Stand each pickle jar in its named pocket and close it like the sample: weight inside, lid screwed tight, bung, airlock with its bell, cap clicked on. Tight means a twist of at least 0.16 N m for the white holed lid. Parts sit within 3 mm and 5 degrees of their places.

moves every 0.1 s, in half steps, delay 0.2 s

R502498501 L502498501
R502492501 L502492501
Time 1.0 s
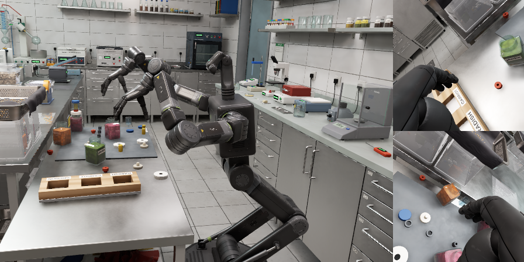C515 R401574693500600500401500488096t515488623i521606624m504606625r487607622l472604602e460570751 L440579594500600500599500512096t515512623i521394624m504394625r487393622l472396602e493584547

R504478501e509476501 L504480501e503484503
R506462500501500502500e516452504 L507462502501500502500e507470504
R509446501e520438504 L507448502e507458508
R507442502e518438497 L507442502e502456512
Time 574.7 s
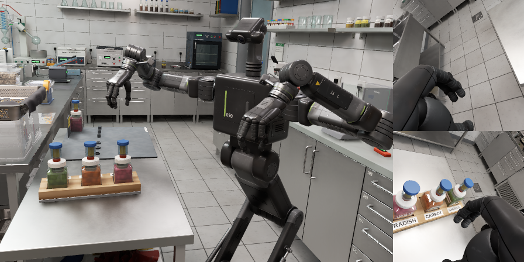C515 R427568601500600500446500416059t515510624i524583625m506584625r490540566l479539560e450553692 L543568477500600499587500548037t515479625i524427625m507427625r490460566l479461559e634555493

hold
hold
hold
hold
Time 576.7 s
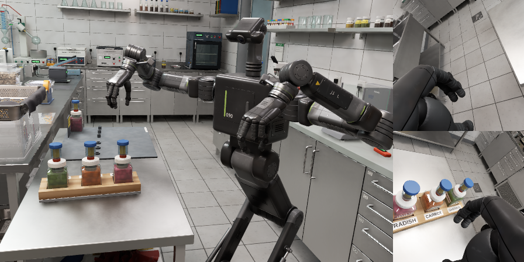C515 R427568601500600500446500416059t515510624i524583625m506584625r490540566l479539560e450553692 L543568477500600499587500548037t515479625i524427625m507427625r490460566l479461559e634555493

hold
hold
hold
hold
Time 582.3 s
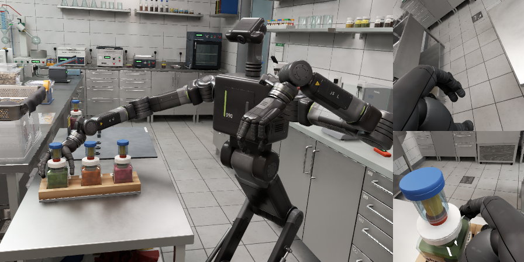C515 R381623548522571433405500469082t515498624i524595626m506595625r490540566l479539560e440581651 L542568477500600499587500548037t515479625i524427625m507427625r490460566l479461559e634555493

hold
hold
hold
hold
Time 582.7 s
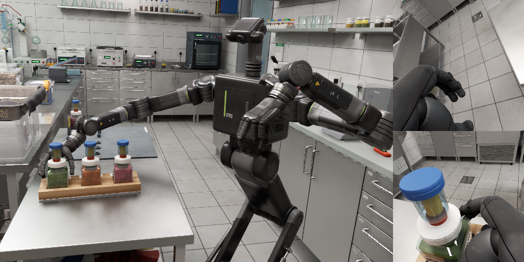C515 R381623548522571433405500469082t515498624i524595626m506595625r490540566l479539560e440581651 L542568477500600499587500548037t515479625i524427625m507427625r490460566l479461559e634555493

hold
hold
hold
hold
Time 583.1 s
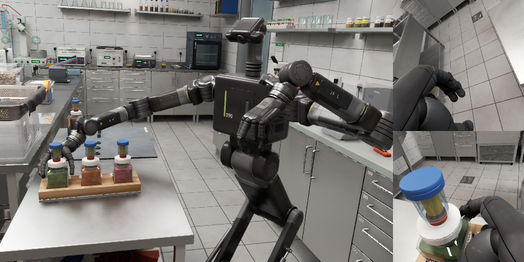C515 R381623548522571433405500469082t515498624i524595626m506595625r490540566l479539560e440581651 L542568477500600499587500548037t515479625i524427625m507427625r490460566l479461559e634555493

hold
hold
hold
hold
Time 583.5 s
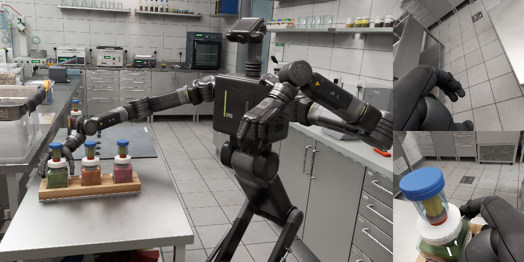C515 R381623548522571433405500469082t515498624i524595626m506595625r490540566l479539560e440581651 L542568477500600499587500548037t515479625i524427625m507427625r490460566l479461559e634555493

hold
hold
hold
hold
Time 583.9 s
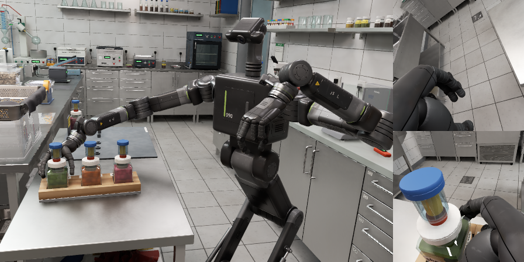C515 R381623548522571433405500469082t515498624i524595626m506595625r490540566l479539560e440581651 L542568477500600499587500548037t515479625i524427625m507427625r490460566l479461559e634555493

hold
hold
hold
hold
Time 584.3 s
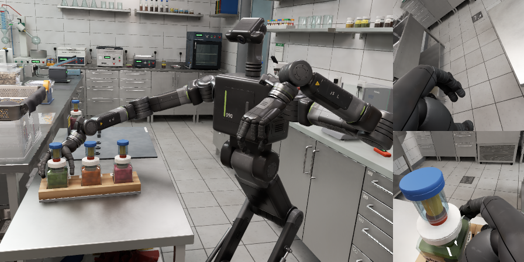C515 R381623548522571433405500469082t515498624i524595626m506595625r490540566l479539560e440581651 L542568477500600499587500548037t515479625i524427625m507427625r490460566l479461559e634555493

hold
hold
hold
hold
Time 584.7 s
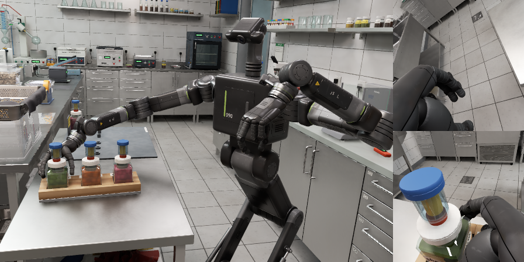C515 R381623548522571433405500469082t515498624i524595626m506595625r490540566l479539560e440581651 L542568477500600499587500548037t515479625i524427625m507427625r490460566l479461559e634555493

hold
hold
hold
hold
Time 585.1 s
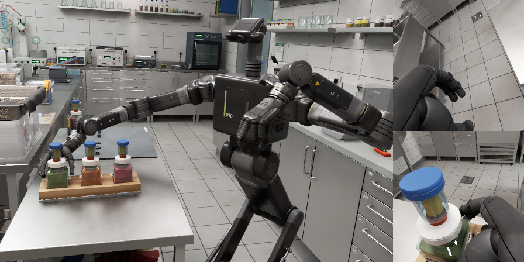C515 R381623548522571433405500469082t515498624i524595626m506595625r490540566l479539560e440581651 L542568477500600499587500548037t515479625i524427625m507427625r490460566l479461559e634555493

hold
hold
hold
hold
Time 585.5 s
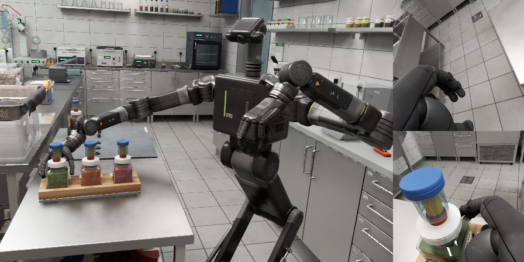C515 R381623548522571433405500469082t515498624i524595626m506595625r490540566l479539560e440581651 L542568477500600499587500548037t515479625i524427625m507427625r490460566l479461559e634555493

hold
hold
hold
hold
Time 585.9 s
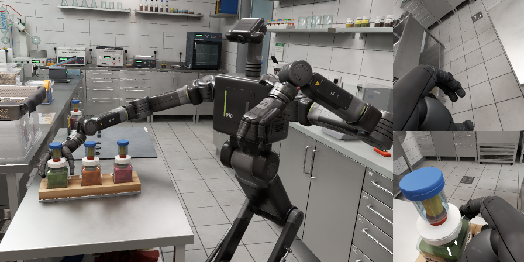C515 R381623548522571433405500469082t515498624i524595626m506595625r490540566l479539560e440581651 L542568477500600499587500548037t515479625i524427625m507427625r490460566l479461559e634555493

hold
hold
hold
hold
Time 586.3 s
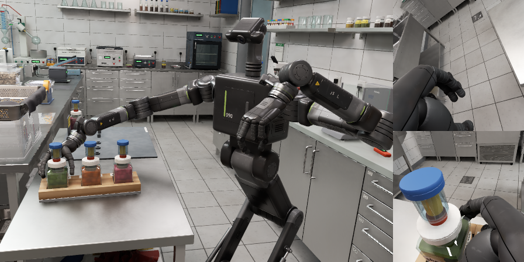C515 R381623548522571433405500469082t515498624i524595626m506595625r490540566l479539560e440581651 L542568477500600499587500548037t515479625i524427625m507427625r490460566l479461559e634555493

hold
hold
hold
hold
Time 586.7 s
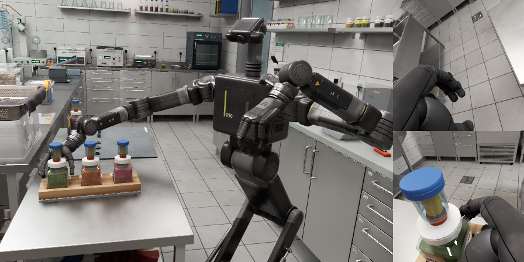C515 R381623548522571433405500469082t515498624i524595626m506595625r490540566l479539560e440581651 L542568477500600499587500548037t515479625i524427625m507427625r490460566l479461559e634555493

hold
R496498501
R494498500
R491498499
